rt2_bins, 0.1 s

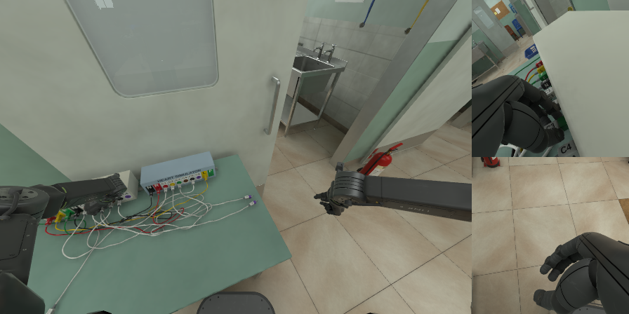R 432 -308 173, 48 35 -80, -22 -84 -50, 19, tips 13 24 104, 20 55 106, 5 55 105, -8 34 55, -18 33 50. L 459 594 43, 10 22 -97, 39 -91 -16, 7, tips 12 -29 104, 21 -48 105, 3 -49 105, -9 -36 47, -18 -35 43. Base. Camera 134 1 694, 70 0 -71, 1 -100 0

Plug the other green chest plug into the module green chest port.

0 128 128 128 128 128 128 195 128 128 128 128 128 128 128 128 128 128 128 128 128 128 128 130 128 128 128 127 132 255 128 128 128 128 128 128 128 128 128 128 127 128 128 128 128 128 128 128
